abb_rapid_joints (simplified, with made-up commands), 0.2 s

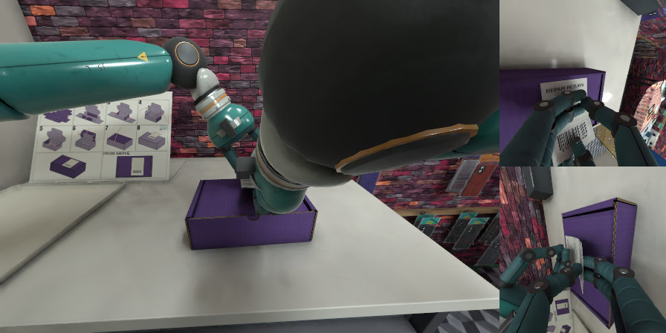R joints 77 34 -79 125 -159 95 95, 449 -3 106, 75 11 -65, -64 -10 -76, 0, tips 0 -8 145, 12 6 146, -12 5 147. L joints 69 38 -50 86 -95 69 -28, 524 0 104, 8 -56 -82, 13 -81 57, 0, tips 0 6 145, 12 -3 146, -12 -3 146. Torso joints 479. Base. Camera 201 6 250, 92 6 -39, 7 -100 0
T_ROB_R: MoveAbsJ [76.5,34.2,-78.9,125.3,-159.2,95.2,95.5], v10, fine, tool0;
T_ROB_R: g_MoveTo 0.0;
T_ROB_R: Set_thumb [0.0,-7.9,145.2];
T_ROB_R: Set_index [11.5,5.7,146.3];
T_ROB_R: Set_middle [-11.5,4.9,146.5];
T_ROB_L: MoveAbsJ [69.1,38.1,-50.1,86.5,-95.1,68.9,-28.3], v10, fine, tool0;
T_ROB_L: g_MoveTo 0.0;
T_ROB_L: Set_thumb [0.0,5.8,144.8];
T_ROB_L: Set_index [11.5,-3.1,146.0];
T_ROB_L: Set_middle [-11.5,-3.1,146.4];
Set_torso [479.5];
Set_base [0.0,0.0,0.0];

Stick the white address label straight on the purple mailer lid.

T_ROB_R: MoveAbsJ [76.5,34.2,-78.8,125.3,-159.2,95.2,95.4], v10, fine, tool0;
T_ROB_R: Set_thumb [0.0,0.4,141.5];
T_ROB_R: Set_index [11.5,0.7,144.4];
T_ROB_R: Set_middle [-11.5,-0.3,144.4];
T_ROB_L: MoveAbsJ [68.2,36.8,-51.0,85.1,-96.3,67.3,-29.0], v100, fine, tool0;
T_ROB_L: Set_thumb [0.0,4.0,144.2];
T_ROB_L: Set_index [11.5,-1.7,145.4];
T_ROB_L: Set_middle [-11.5,-1.5,145.8];
